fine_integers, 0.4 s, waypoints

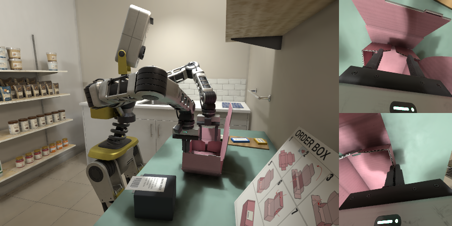R 364 -70 59, 0 0 -100, -100 -5 0, 3. L 438 107 80, 1 0 -100, 100 3 1, 65. Base. Camera 539 -848 405, -30 93 -20, 95 31 0
36352,-7016,5923,-22723,21681,-24,264,43769,10674,7968,21775,22499,150,6524,0,0,0

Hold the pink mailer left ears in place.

36463,-7027,5935,-22660,21812,110,2916,43600,10724,7006,21861,22581,-30,6576,-4,-2,1
